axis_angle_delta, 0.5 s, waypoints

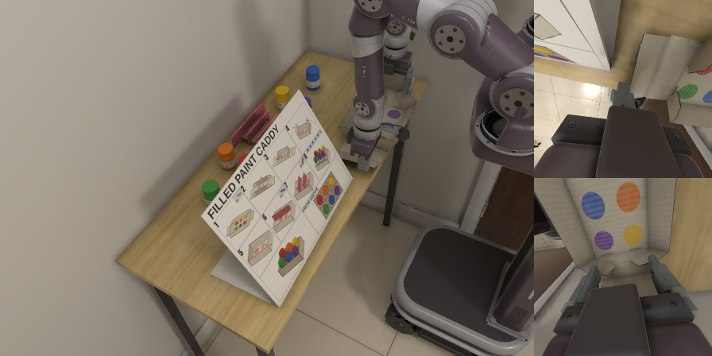R 415 -139 69, 0 0 -100, 100 6 0, 88. L 360 161 41, 0 0 -100, 6 -100 0, 0. Base. Camera 59 952 969, 41 -51 -75, -84 -53 -10

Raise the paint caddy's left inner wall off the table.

right position: -0.1 0.3 -0.8; rotation: -0.01 0.95 0.31 1.6; gripper: 7.4
left position: 0.1 0.0 0.0; rotation: -0.73 0.68 0.05 0.1; gripper: 0.0
